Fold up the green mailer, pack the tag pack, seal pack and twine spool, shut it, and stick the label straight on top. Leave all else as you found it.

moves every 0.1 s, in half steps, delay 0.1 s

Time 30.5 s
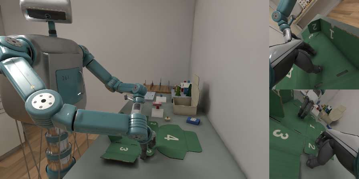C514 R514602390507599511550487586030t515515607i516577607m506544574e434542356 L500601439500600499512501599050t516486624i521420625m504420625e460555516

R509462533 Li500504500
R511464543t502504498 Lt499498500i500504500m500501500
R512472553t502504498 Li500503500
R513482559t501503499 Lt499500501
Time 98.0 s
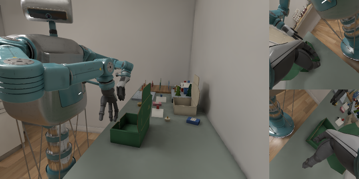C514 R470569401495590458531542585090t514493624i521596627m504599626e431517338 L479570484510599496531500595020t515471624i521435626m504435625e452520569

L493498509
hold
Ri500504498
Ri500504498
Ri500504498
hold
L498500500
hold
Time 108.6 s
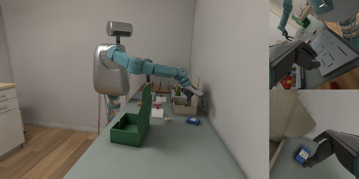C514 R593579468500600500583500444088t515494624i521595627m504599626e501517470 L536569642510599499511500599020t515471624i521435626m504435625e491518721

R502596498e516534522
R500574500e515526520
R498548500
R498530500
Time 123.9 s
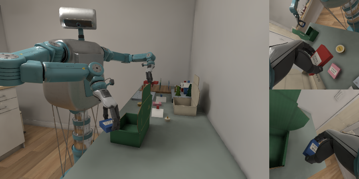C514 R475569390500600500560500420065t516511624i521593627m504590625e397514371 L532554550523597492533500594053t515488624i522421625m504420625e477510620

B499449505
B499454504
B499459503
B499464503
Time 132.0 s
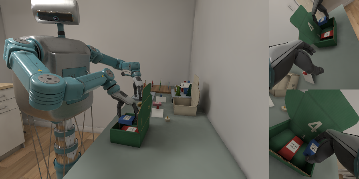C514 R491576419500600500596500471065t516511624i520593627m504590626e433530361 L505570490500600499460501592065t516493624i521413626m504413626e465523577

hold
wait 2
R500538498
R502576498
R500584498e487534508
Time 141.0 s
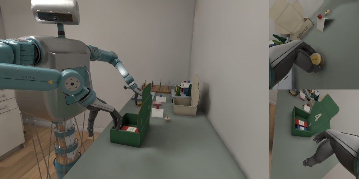C514 R471570377500600500584500554084t515497624i521597625m504596625e388508332 L511599542500600500405500530042t515484625i521428626m504428625e447508591

L500416500
L498420476
L492450434
L491474402
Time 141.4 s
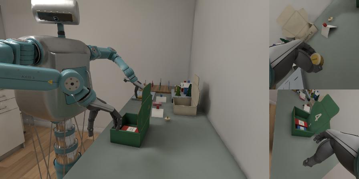C514 R471570377500600500584500554084t515497624i521597625m504596625e388508332 L511584541500600500405501530042t515484624i521428626m504427625e444499593

L491482390
L491480390t501489498i499507498m500504499
L487482393t501488498i499508498e556572457
L489484392t501487498m500505499
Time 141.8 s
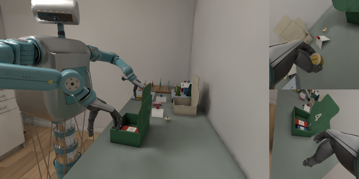C514 R471570377500600500584500554084t515497624i521597625m504596625e388508332 L509579519500600500405500530041t515484624i521428626m504427625e451511589

L491484392
L489484390
L487484393
L487486393
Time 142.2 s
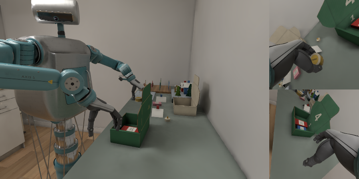C514 R471570377500600500584500554084t515497624i521597625m504596625e389508332 L506575496500600500405500530041t515484624i521428625m504428625e464527575

L489488392e556544392
L489490390t501489499i500507499m500504499e551534389
L489492390500500500500t501488499i500508499e542528384
L489496390e530524384
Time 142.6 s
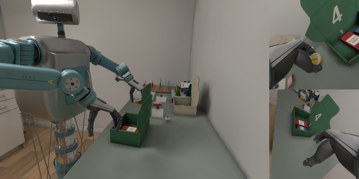C514 R471570377500600500584500554084t515497624i521597625m504596625e389508332 L504573476500600500405500530041t515484624i521428625m504428625e476538553

L489502390e520518385
L489512407t500489499i500507499e509514405
L492524434t500488498i500508498
L496522464
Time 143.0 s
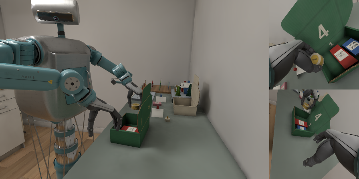C514 R471570377500600500584500554084t515497624i521597625m504596625e388508332 L501573450500600500404500530041t515484625i521428626m504428625e481542529

L498512486t500491499i499506499m500503499
Lt501491499i499505499
hold
hold
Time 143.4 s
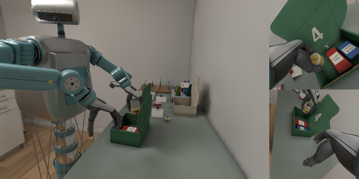C514 R471570377500600500584500554084t515497624i521597625m504596625e388508332 L501576445500600500404500530041t515484624i521428626m504428625e480543525

hold
hold
hold
L500540500
L498576500
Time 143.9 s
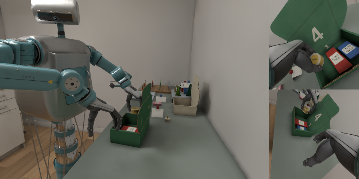C514 R471570377500600500584500554084t515497624i521597625m504596625e388508332 L501577445500600499405500530041t515484624i521428626m504428625e480543525

L498584502
L500570500500498500500t500489499i500507499m501504499e485520504
L498556500t500490499i500506499
L500544500t500491499m501503499
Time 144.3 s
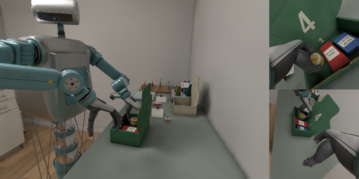C514 R471570377500600500584500554084t515497624i521597625m504596625e388508332 L500594446500600500404500529041t515484624i521428626m504428625e476549527

L500530500
L500518500t500493499i500504499
Lt500498500i500501500m500501500
Lt500501500i500499500m500499500
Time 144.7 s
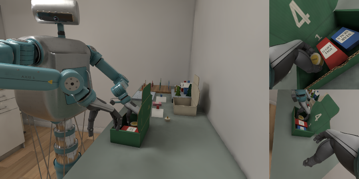C514 R471570377500600500584500554084t515497624i521597625m504596625e388508332 L500599446500600500404500529042t515485624i521428625m505428625e474551527

Lt500501500i500499500
L500500500t500502500i500498500m500498500
Lt500502500i500497500m500497500
Lt500504500i500496500m500496500
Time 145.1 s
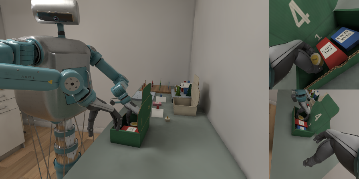C514 R471570377500600500584500554084t515497624i521597625m504596625e388508332 L500599446500600500404500529046t515487625i521426626m505426625e474551527

Lt500502500i500494500m500495500
Lt500499500i500496500
hold
hold
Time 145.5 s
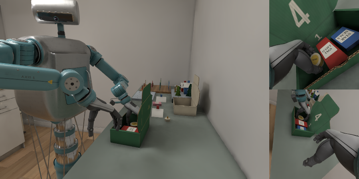C514 R471570377500600500584500554084t515497624i521597625m504596625e388508332 L500599446500600500404500529052t515488625i521420626m505420625e474551527

hold
R505484507508512501500t500506500i500493500m500494500 Lt500503500i500496500m499496500
R510466513518524501500t500512500i500487500m500488500 L500494500
R512458514522530501500t500512500i500486500m500487500 L500470500
R514460512522530501500t500512500i500487500m500488500 L500442500t500501500m500499500
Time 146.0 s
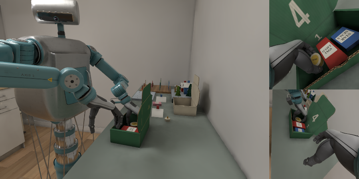C514 R472567379500600506588497547073t516502624i521590625m504591625e388508332 L500599446500600500404500529056t515489625i521417626m504418625e474551527

R518460509522530501500t500511500i500487500m500488500 L500416500e524470496
R521462507522530501500t499511500i500495500m500490500 L501404506498500500500t500497500i500502500m500503500e528464500
R523464506520530501500i500495500m500495500 L505410532488498502500t500491500i500508500m500509500
R525466504521530503500t500502500i500497500m500497500 L510424561477494506500t500498500i500501500m500501500
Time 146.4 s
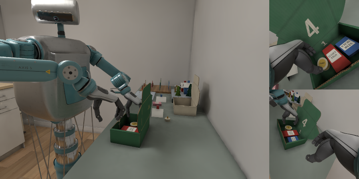C514 R476558382502597522596492525044t515516624i521575625m504576625e387507332 L500583446500600499404500529058t515490625i521417626m504417625e478546527

R529466504522530501500t500498500i500500501m500500501 L514432577471492507500t500494499i500503499m500502499
R532468499522530501500t500503500i500498500m500498500 L518434576469492507500t500498500i500503500m500504500
R536474494522530501500t500502500i500499500m500499500e514494502 L523432569471494507500t500496500i500505500m500505500
R538480494520530501500t500504499i500497499 L531432566471494507500t500496500i500505500m500505500
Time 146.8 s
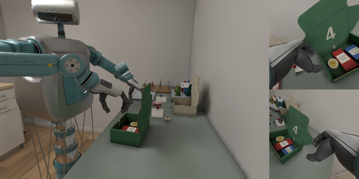C514 R482551383508593537600491502040t515519624i521574626m504574626e389506332 L503567460496598479403502524046t515483624i521421625m504422625e477541546

R540486496520530501500t500501500i500499500 L540434563469492507500t500499500i500501500m500501500
R542490497522530501500 L551436553469492507500t500494499i500504499m500502499e477456570
R542500499522530501500 L566448532471492507500t500501500i500501500m501500500
R541508502520530501500 L577464510471492507500t500496500i500503500m500502500
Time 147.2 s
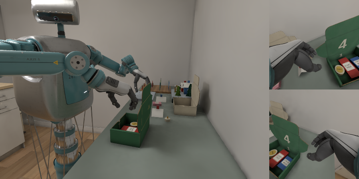C514 R491547382517586548597493478036t515522624i521572625m504573625e393506333 L511553472493590458402501519039t515480624i521426625m504426625e471533564

R533512503521530503500 L566490492469492507500t500501500i500500501m500501500
R521512503520528501500 L544510481470492505500t500497500i500502500
R509508503514518500500 L520512485482494503500t500501500i500499500
hold
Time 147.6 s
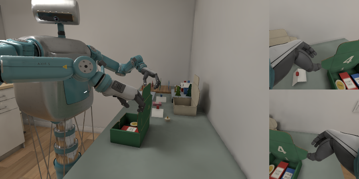C514 R498549383527578556590499457036t515521624i521572625m504573625e397510334 L524549470492578439401500513036t515478624i521428626m504428625e470534565

Li500499500
hold
hold
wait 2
R511526520t500501500 L498528476m500499500
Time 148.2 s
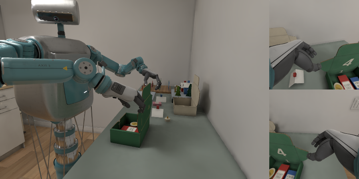C514 R499549383529576557589500455036t515521624i521572625m504573625e397511334 L525549469492577436401500512037t515479624i521427625m504428625e470535564

R522552537t500505499i500497499m500498499 L497552456t500495499i500503499m500501500
R522556539t500502500i500498500m500498500 L499554454t500498500i500502500
R517540530t500504500i500496500m500495500 L499538466t500496500i500504500m500504500
R509524521t500503501 L497526478t500497501i500503501m500504501
